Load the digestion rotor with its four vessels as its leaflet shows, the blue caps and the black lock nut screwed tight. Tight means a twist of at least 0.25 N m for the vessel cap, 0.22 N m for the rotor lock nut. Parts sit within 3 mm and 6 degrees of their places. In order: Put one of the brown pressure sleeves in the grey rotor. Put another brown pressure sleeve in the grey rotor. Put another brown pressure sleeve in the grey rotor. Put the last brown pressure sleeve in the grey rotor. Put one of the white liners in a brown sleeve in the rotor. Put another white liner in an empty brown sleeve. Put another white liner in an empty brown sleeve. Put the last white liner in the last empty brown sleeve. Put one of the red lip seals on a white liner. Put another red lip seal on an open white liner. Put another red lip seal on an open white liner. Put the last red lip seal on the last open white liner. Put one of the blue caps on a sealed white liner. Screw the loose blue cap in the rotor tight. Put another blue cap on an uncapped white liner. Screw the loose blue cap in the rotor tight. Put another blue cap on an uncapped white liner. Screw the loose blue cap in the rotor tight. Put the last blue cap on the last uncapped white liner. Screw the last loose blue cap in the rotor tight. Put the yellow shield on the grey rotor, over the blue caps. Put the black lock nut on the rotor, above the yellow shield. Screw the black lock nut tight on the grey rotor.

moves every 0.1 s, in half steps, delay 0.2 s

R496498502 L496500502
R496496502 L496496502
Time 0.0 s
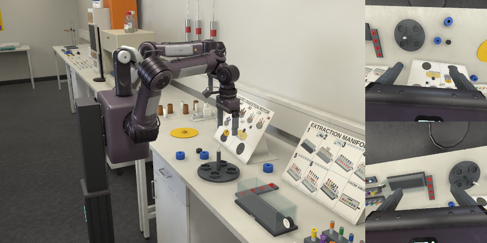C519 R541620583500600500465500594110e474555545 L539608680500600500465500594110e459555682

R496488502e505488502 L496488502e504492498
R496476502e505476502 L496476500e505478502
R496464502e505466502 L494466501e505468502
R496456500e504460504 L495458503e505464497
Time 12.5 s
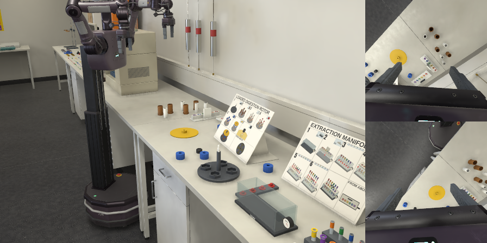C519 R413570800500600501535499594110e338505816 L475562876500600500537500593110e417503935

L492586542500510500500
R502498508 L490596543500512500460
L489600541498514501472
L497600539498514501500e565544550
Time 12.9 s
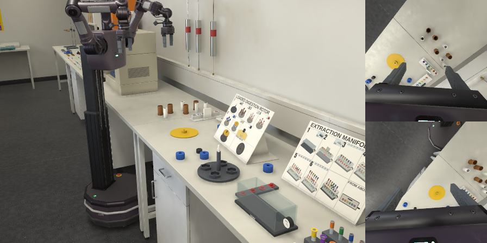C519 R414570801500600500535500594110e339505816 L474579883500600501543500590076e431506950

L508598538500512500500e559548537
L522598540500512500500e557554529
L536594540500512500500e553554525
L546592542500512500500e552560519
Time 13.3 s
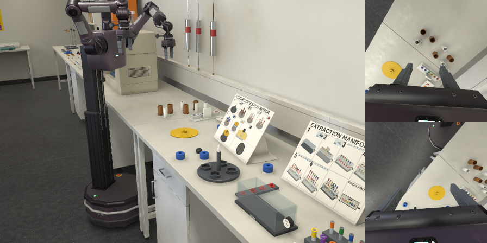C519 R413570801500600500535500594110e338505816 L476601891500600500552500586062e445516960

L552588541500512500500e545558513
L555588542499512498500e542562512
L556584541499514498500e536562509
L556584541500514500500e535568507
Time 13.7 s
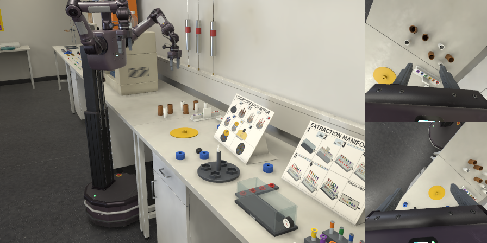C519 R413570801500600500535500594110e338505816 L488621900500600500560500580062e455529964

L556584541499512498500e532570506
L556584541499512498500e527566504
L556582541499512498500e523566497
L557582543499512498500e521570496
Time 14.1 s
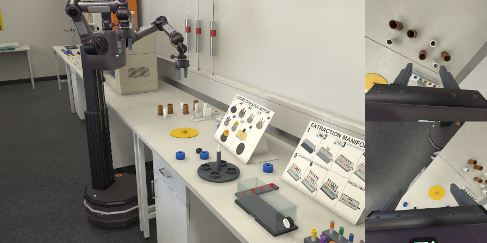C519 R413570801500600500535500594110e338505816 L501640908499600500567500574062e461543966

L555584542499512498500e518574491
L555584542499514498500e514576484
L551584539499512498500e510576479
L544580534502510499500e507570465
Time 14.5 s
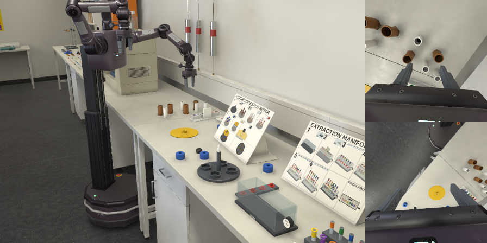C519 R413570801500600500535500594110e338505816 L515662918500600500575501566062e465558966

L534572528500508500500e502566463
L522554516499504498500e499554471
L509538509
L501520502
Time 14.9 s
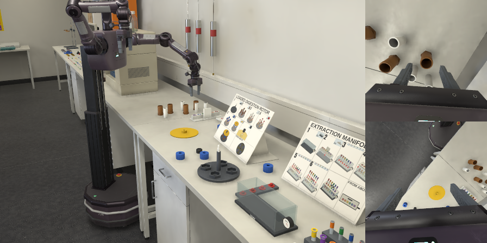C519 R414570801500600500535500594110e338505816 L522675923499600500578501563062e466572960

L497504504
hold
hold
hold
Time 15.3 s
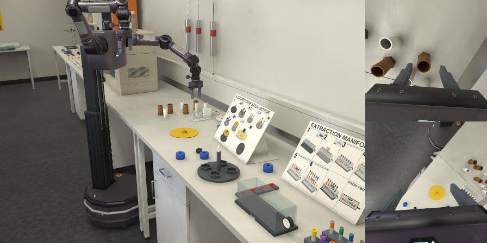C519 R413570801500600500535500594110e338505816 L523678923500600500578500562062e465574959

hold
hold
L495496503
hold
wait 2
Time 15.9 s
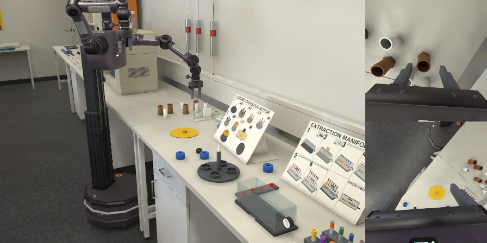C519 R413570801500600500535500594110e338505816 L522678924500600500578500563062e465573960

hold
L497510495
L498520487
L497528490
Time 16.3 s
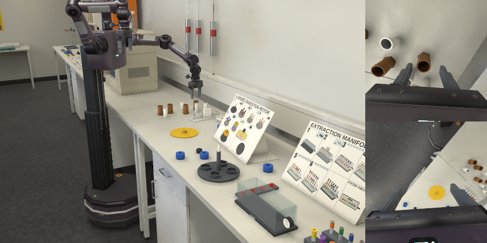C519 R413570801500600500535500594110e338505816 L523679923500600500578500563062e465574959

L497530495
L496528497
L496520500
L495510503
